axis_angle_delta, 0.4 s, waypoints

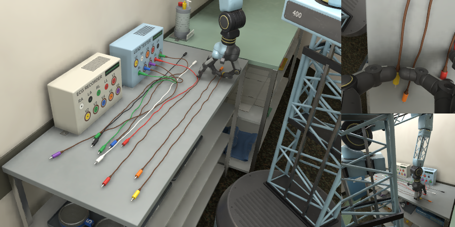R 137 -419 21, -5 -11 -99, 65 -76 5, 3, tips 0 -15 158, 30 98 174, 0 11 160, -30 101 174. Base. Camera 1052 678 790, -42 -70 -57, -87 49 4

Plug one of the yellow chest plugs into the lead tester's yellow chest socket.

position: 0.0 0.0 -0.1; rotation: 0.63 0.43 -0.64 0.2; gripper: 0.0; thumb: 0.0 1.6 -1.0; index: 0.0 2.7 -1.8; middle: 0.0 -2.6 -1.8; ring: 0.0 2.6 -1.8
base: 0.0 0.0 0.0
